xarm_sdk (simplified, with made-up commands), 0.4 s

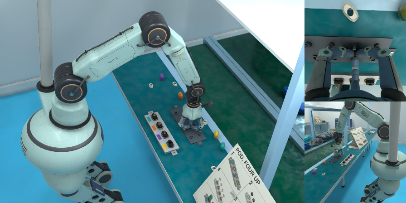R 469 -90 13, 0 0 -100, -47 -88 0, 8, tips 0 -12 132, 10 6 132, -10 6 132. Base. Camera -189 -1161 1348, 29 67 -69, 92 -39 1
arm.set_servo_cartesian([468.5, -89.8, 13.0, -179.8, 0.0, -28.3])
arm.set_gripper_position(47)
arm.move_thumb(0.0, -12.5, 132.4)
arm.move_index(10.4, 5.8, 132.3)
arm.move_middle(-9.9, 5.8, 132.0)
base.move(0.0, 0.0, 0.0)

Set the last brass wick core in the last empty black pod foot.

arm.set_servo_cartesian([468.5, -89.8, 20.5, -179.8, 0.0, -28.3])
arm.set_gripper_position(31)
arm.move_thumb(0.0, -11.8, 131.7)
arm.move_index(8.9, 5.0, 131.0)
arm.move_middle(-8.4, 5.1, 130.8)
